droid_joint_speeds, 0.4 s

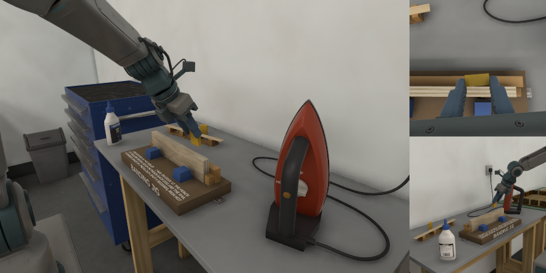R joints 88 26 113 128 -55 41 -128, 499 50 153, 54 4 -84, 8 -100 1, 31. Torso joints 399. Base. Camera 159 -467 364, 56 76 -34, 80 -60 -2

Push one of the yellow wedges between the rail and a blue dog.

[0.29, -0.02, 0.25, 0.33, -0.25, -0.12, 0.46, 0.81, -0.001, 0.000, 0.000, 0.000]
